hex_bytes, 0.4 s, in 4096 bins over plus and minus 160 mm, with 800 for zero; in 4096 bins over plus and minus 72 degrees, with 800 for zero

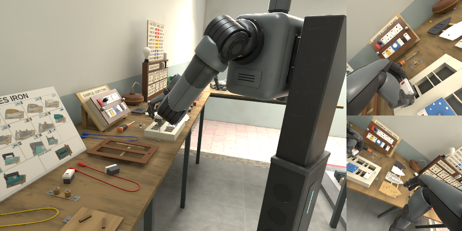R 228 232 1362, 1 100 -1, -88 2 47, 96, tips 17 -13 122, 29 106 123, 6 107 125, -18 107 121. L -62 369 1152, 0 100 -1, 97 0 -25, 40, tips 18 -14 124, 26 -71 125, 6 -69 125, -14 -42 56. Base. Camera 463, 2 30 95, 100 -6 0

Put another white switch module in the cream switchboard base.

800800800800800800000800800800800800800800800800800800800809806843800800800BDE800800800800800800800800800800800800800800800
